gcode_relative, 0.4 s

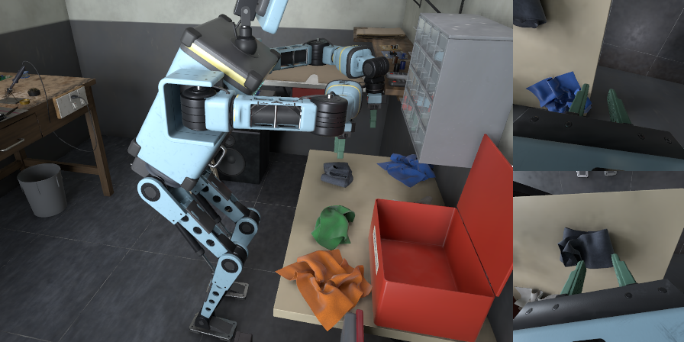R 449 83 83, 3 -9 -100, -21 97 -10, 48. L 565 265 135, 10 0 -99, 0 100 0, 35. Base. Camera 431 -1146 672, -19 85 -49, 97 22 0

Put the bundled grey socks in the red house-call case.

T1 G91 G1 X0.0 Y12.1 Z-51.0 A-1.9 B-0.1 C4.0 S47.8
T2 G91 G1 X0.7 Y0.5 Z0.3
